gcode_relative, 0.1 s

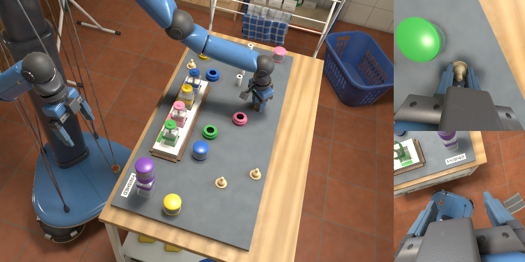R 375 -54 1081, 28 16 -95, 48 -88 0, 94. L 503 612 876, 3 15 -99, 99 -16 0, 24. Base. Camera 1055 -232 1950, -44 42 -80, 62 78 7

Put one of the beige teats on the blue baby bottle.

T2 G91 G1 X-4.4 Y-3.2 Z12.6 A0.0 B0.1 C-0.5 S19.1
